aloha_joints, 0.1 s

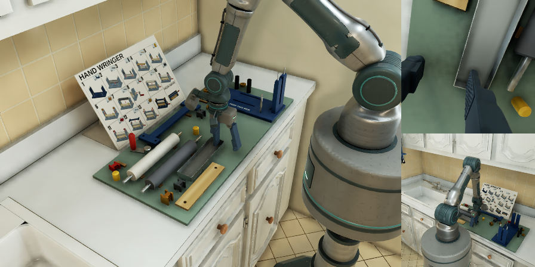R joints 13 46 119 1 15 94, 473 -103 33, 0 0 -100, 95 -32 0, 67. Torso joints 330. Base. Camera 290 936 852, 18 -78 -60, -98 -22 -2
[0.232, 0.800, 2.083, 0.018, 0.255, 1.647, 0.74, 0.330, 0.000, 0.000, 0.000]

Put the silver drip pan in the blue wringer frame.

[0.293, 0.794, 2.102, 0.010, 0.243, 1.594, 0.74, 0.330, 0.000, 0.000, 0.000]
